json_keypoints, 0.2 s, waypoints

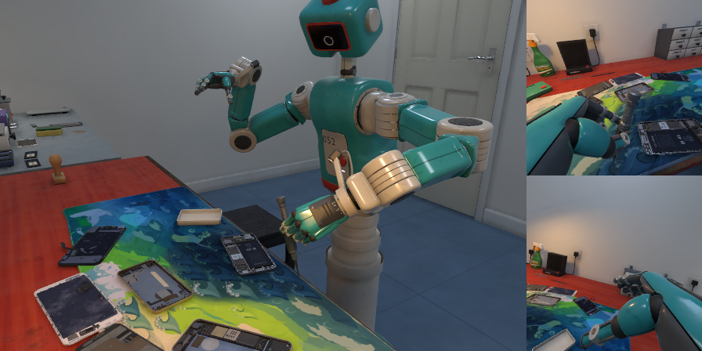R 355 -127 998, 45 66 -60, 88 -21 43, 63, tips 10 -8 81, 14 69 82, 3 70 83, -8 70 80, -19 69 68. L 437 290 848, 12 -73 -68, -99 -15 -1, 6, tips 11 -19 82, 10 -39 83, 4 -30 43, -6 -28 38, -14 -27 35. Camera 745 728 1108, -49 -81 -31, -85 52 -1
{"right": {"points": [300.9, -206.0, 1069.6, 318.7, -118.2, 979.5, 391.9, -135.7, 1015.5], "thumb": [9.8, -7.6, 81.3], "index": [13.9, 69.4, 82.1], "middle": [2.6, 69.8, 82.7], "ring": [-8.3, 70.1, 80.3], "little": [-18.6, 68.6, 67.6]}, "left": {"points": [422.4, 376.8, 928.9, 423.9, 287.7, 847.5, 449.3, 291.7, 847.7], "thumb": [10.9, -18.6, 82.1], "index": [10.3, -38.8, 83.0], "middle": [4.0, -29.7, 42.6], "ring": [-6.3, -28.2, 37.5], "little": [-14.1, -27.0, 34.5]}}

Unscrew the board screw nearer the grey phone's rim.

{"right": {"points": [300.9, -205.8, 1069.4, 318.8, -118.0, 979.4, 391.9, -135.5, 1015.5]}, "left": {"points": [405.7, 396.0, 888.9, 428.4, 289.7, 836.9, 447.5, 295.7, 837.0], "thumb": [11.0, -28.8, 79.2], "index": [12.5, -29.2, 80.1], "middle": [4.0, -29.7, 42.7], "ring": [-6.3, -28.3, 37.3], "little": [-13.9, -27.0, 34.5]}}
